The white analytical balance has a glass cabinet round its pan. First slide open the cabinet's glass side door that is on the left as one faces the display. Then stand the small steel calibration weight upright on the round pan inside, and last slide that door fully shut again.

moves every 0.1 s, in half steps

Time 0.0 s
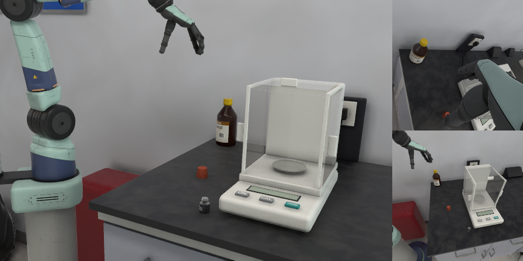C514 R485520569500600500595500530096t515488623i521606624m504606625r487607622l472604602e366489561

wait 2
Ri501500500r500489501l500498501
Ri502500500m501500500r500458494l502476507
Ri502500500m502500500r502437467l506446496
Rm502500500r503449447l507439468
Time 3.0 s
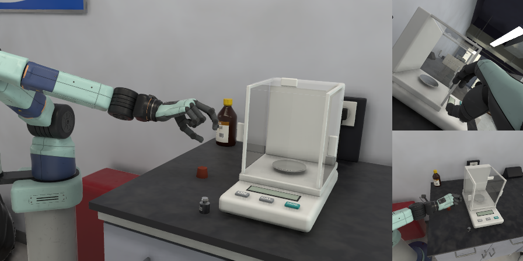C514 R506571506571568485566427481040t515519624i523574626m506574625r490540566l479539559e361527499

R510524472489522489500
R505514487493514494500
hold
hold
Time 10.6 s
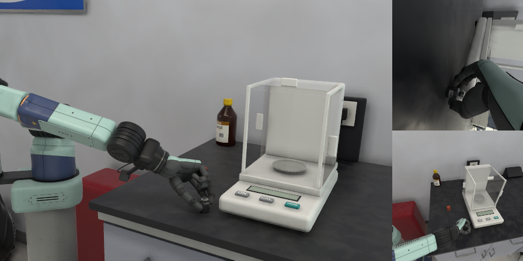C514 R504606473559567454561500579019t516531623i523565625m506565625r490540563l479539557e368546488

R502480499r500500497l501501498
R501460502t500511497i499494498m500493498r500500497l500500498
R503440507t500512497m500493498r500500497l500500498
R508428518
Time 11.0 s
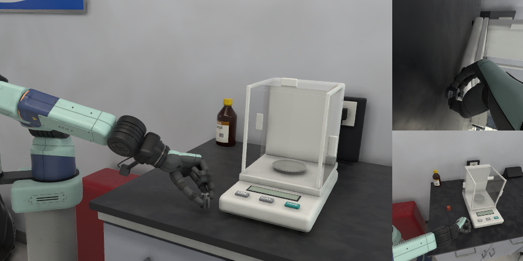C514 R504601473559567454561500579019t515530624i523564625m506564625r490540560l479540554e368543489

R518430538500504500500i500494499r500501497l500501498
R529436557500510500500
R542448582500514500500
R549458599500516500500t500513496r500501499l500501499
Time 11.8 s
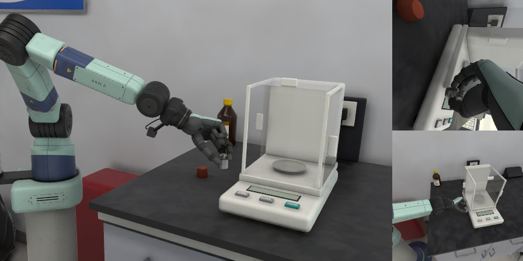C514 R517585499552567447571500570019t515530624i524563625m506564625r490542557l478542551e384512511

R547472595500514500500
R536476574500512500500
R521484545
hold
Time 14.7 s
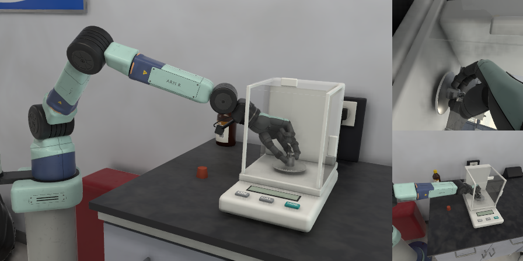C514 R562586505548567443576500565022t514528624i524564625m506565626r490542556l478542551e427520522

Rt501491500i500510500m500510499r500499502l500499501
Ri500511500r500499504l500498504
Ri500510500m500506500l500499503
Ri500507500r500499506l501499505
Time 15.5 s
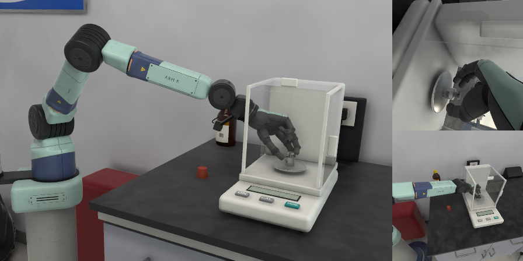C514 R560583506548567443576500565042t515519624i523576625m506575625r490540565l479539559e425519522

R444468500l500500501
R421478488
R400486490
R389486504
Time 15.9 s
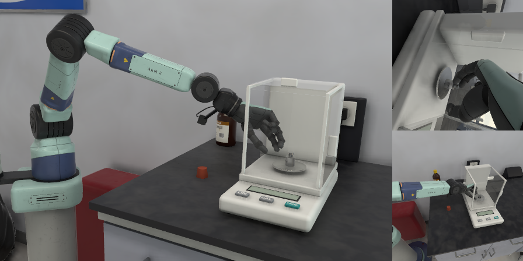C514 R547578505548567443576500565041t515519624i523574625m506575625r490540566l478539560e414513521

R384482528
R384478549
R401472573500500500500
R428468596499498498500
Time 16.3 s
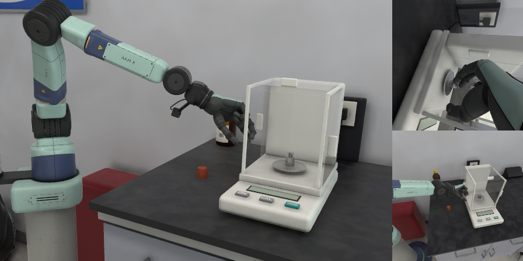C514 R529574513548567443576500565041t515519624i523574625m506575625r490540566l478539560e398503527

R472468614496496495500
R514470620495494493500
R541474613495494493500
R545478592495494493500
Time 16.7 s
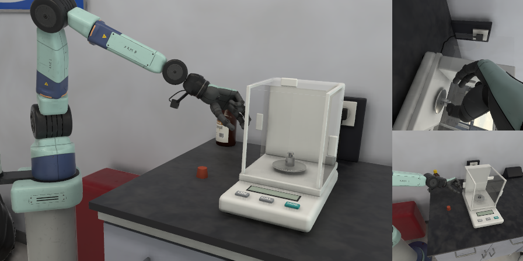C514 R529570530552564443574499567041t515519624i523574625m506575625r490540566l478539560e397495542

R536484565
R519490535
hold
hold
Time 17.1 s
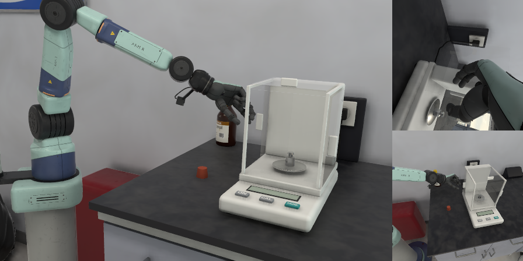C514 R534568538554562443573499568041t515519624i523574625m506575625r490540566l478539560e400493549

hold
R518502490
R532502482
R535502470
R522500460
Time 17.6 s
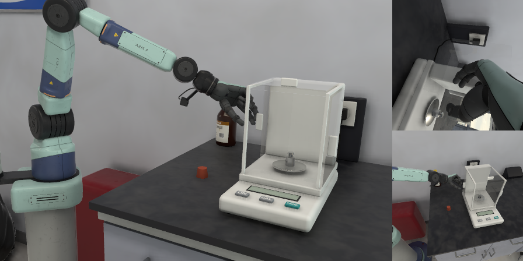C514 R537568536554562443573499568041t515519624i523574625m506575625r490540566l478539560e403495547

R503500451
R483500440
R466500425
R455500410m500497500
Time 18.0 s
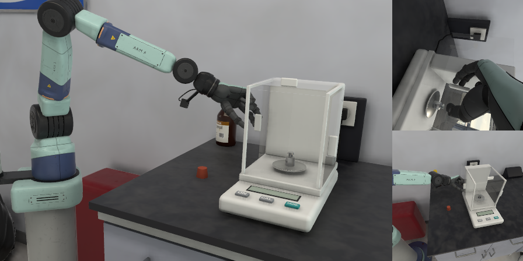C514 R536568527554562443573499568042t515519624i523574625m506577625r490540566l478539560e401498538

R449500400
R447500396m500496499
R445500397500500500500m500495499
R450500404e438540426
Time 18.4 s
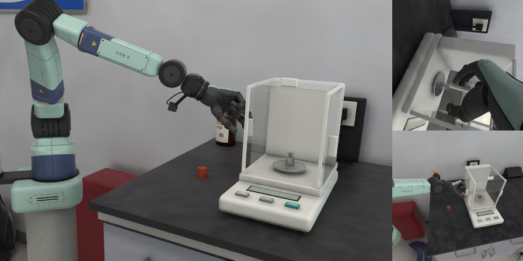C514 R528568512554562443573499568042t515519624i523574625m506576625r490540566l478539560e391503524

R458500422e450534443
R470500441m500495499e461526460
R478500457m500495499e473520472
R483500466m500494499e478514479
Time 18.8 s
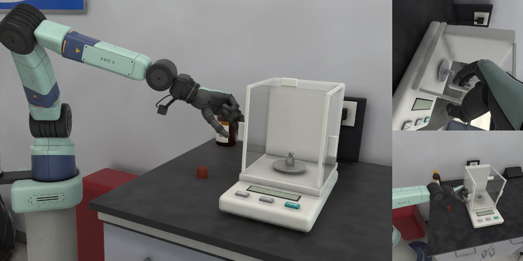C514 R522568501554562443573499569041t515519624i523574625m507576625r490540566l478539560e384508516

R488500477e486508488
Re491504495
Rm499491499
hold
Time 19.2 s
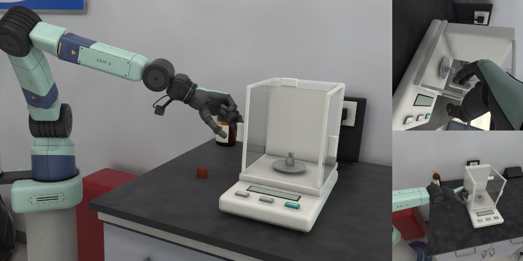C514 R521568499555562444572499569044t515519624i524576625m507579626r490540566l478539560e382509514

Ri500498500m499489498
Ri500498501m499488498
R495502498t500490500i500509500m499498498
R491500508i500511500m498499498
R476496521t500492500m498500498
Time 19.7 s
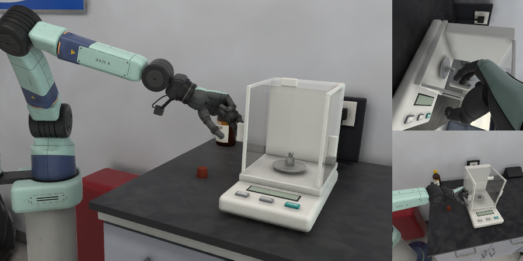C514 R520568499554562443573499569057t515511624i524585625m506581625r490540566l478539560e382509515

R462488534i500502500m499499499
R443480540m500501500
R429472548m501504501
R425472547i500499500m501504501
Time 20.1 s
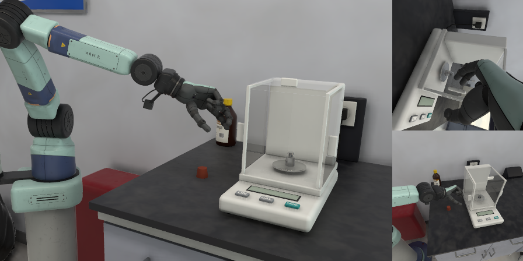C514 R511564506554562443573499568059t515509624i524585626m506582625r490540566l478539560e374504521

R435476541
R455484528
hold
hold
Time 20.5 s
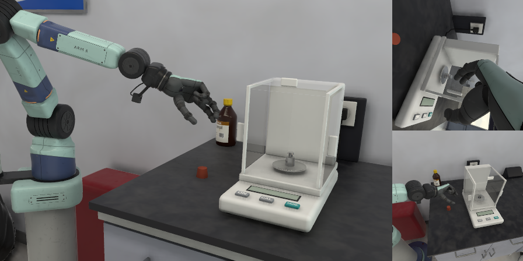C514 R504562510554562443573499568060t515509624i524585625m506584625r490540566l478539560e365502526

R498500501
hold
hold
hold
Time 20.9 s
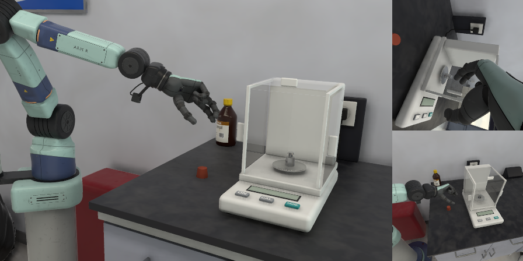C514 R503562510554562443573499568060t515509624i524585625m506584625r490540566l478539560e365502526

hold
hold
hold
hold
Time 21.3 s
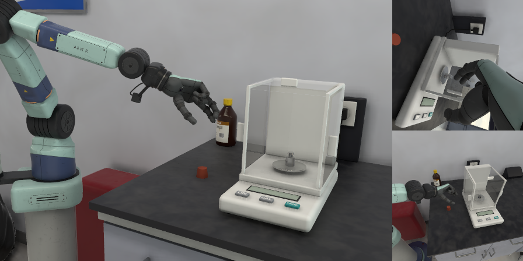C514 R503562510554562443573499568060t515509624i524585625m506584625r490540566l478539560e365502526

done
